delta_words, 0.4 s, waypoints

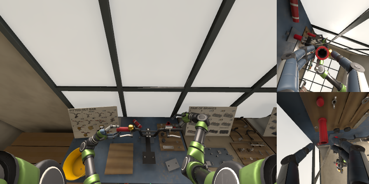R 326 789 422, -71 71 1, -2 0 -100, 45, tips 0 -32 145, 12 31 146, -12 31 147. L -152 685 303, 92 12 38, 2 -97 26, 41, tips 0 30 145, 12 -29 146, -12 -28 146. Base. Camera 1703, 0 69 72, 100 0 0

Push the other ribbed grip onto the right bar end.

R left 15 down 15 near 1 open 1t500499500i500501500m500500500 L left 19 up 3 near 8 open 2t500502501i500500500m500499500 B500500500
